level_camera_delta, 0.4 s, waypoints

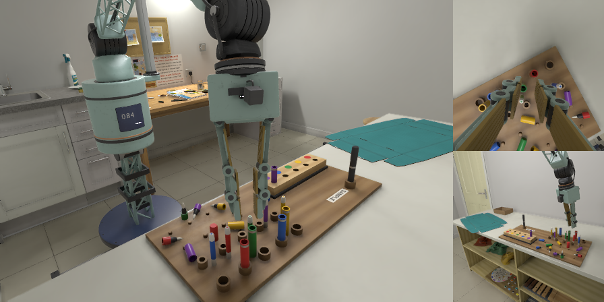R 25 297 436, 2 97 -24, -100 0 -7, 27. Base. Camera 440, -2 39 92, 100 5 0

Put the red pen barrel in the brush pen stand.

R490518470497500499500 B500500500
